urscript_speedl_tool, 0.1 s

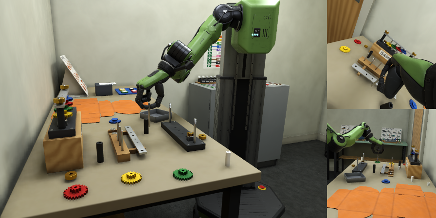R -51 197 768, -9 100 -4, -91 -10 -40, 0, tips 18 37 106, 19 54 108, 7 44 66, -10 42 58. Base. Camera 312, 0 24 97, 100 0 0

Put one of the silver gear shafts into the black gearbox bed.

speedl(in_tool([0.076, -0.164, 0.010, -0.01, 0.08, -0.58]), a=5)
rq_move(255)
set_thumb([0.000, 0.000, 0.000])
set_index([0.000, 0.000, 0.000])
set_middle([0.000, 0.000, 0.000])
set_ring([0.000, 0.010, -0.013])
set_base([0.000, 0.000, 0.00])
